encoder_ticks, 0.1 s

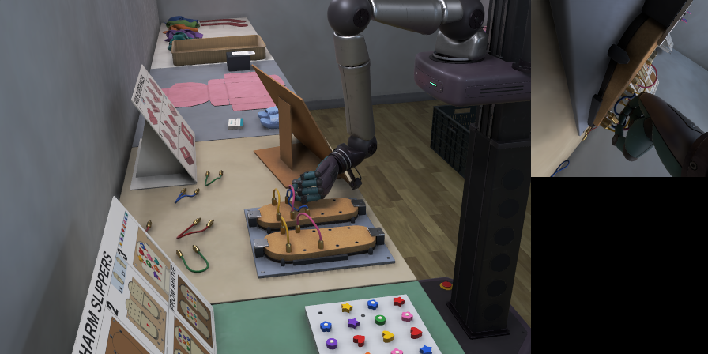R joints -21 83 -5 109 -11 -86 -89, 540 154 65, 97 -14 -21, 10 98 -19, 0, tips 17 38 106, 19 52 108, 7 45 63, -10 43 56, -22 42 51. Torso joints 826. Base. Camera 737 1403 689, -10 -90 -42, -99 13 -4
1814,2987,1995,3284,1926,1073,1038,0,17,38,106,19,52,108,7,45,63,-10,43,56,-22,42,51,826,0,0,2048

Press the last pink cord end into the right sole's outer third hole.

1812,2987,1997,3297,1928,1060,1036,0,20,55,95,23,36,96,7,45,63,-11,43,56,-21,41,51,826,0,0,2048
